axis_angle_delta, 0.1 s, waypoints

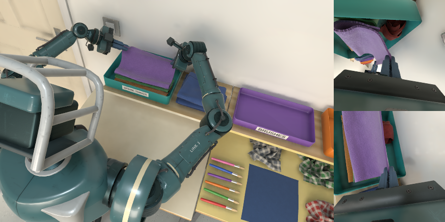R 675 -114 449, 40 47 -78, 89 0 46, 3. L 673 125 456, 45 -75 -49, 87 22 45, 3. Base. Camera -127 -306 1167, 59 14 -80, 33 -94 7

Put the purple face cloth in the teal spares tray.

right position: 0.6 0.0 -1.4; rotation: 0.03 -0.99 -0.11 0.5; gripper: 0.3
left position: 0.6 0.0 -1.4; rotation: 0.53 0.05 0.85 2.0; gripper: 0.3
base: 0.0 0.0 0.0
